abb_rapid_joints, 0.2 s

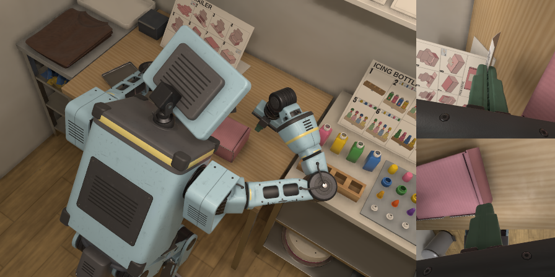R joints 120 53 -63 116 106 -99 65, 450 -208 200, 0 26 -97, 2 -97 -26, 0. L joints 110 8 -78 118 19 -115 -3, 525 -11 176, 87 5 -50, -50 -2 -87, 0. Torso joints 305. Base. Camera -489 -512 1445, 51 28 -81, 56 -82 7
T_ROB_R: MoveAbsJ [120.4,53.3,-63.2,116.3,105.9,-98.9,65.0], vmax, fine, tool0;
T_ROB_R: g_MoveTo 0.0;
T_ROB_L: MoveAbsJ [110.1,8.4,-78.5,118.3,18.9,-115.1,-3.4], vmax, fine, tool0;
T_ROB_L: g_MoveTo 0.1;
Set_torso [304.7];
Set_base [0.0,0.0,0.0];

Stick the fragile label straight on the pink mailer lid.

T_ROB_R: MoveAbsJ [120.4,54.1,-62.9,117.3,106.3,-98.7,65.3], vmax, fine, tool0;
T_ROB_L: MoveAbsJ [110.2,7.9,-78.5,118.7,18.9,-115.9,-3.2], vmax, fine, tool0;
T_ROB_L: g_MoveTo 0.3;
Set_base [-15.8,-7.0,0.1];
